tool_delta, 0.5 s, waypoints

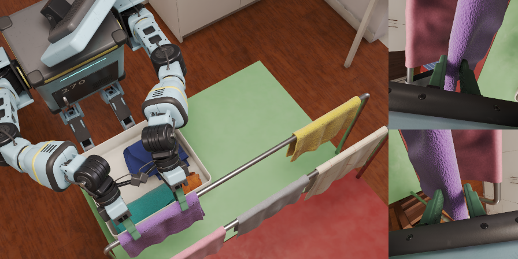R -216 1171 342, 41 77 -49, 40 -63 -66, 36. L -86 1171 418, 25 76 -60, -40 64 65, 22. Base. Camera 2372, -4 87 49, 100 4 0

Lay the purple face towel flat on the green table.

R500500500500500500493 L500502500499500500498 B500500500
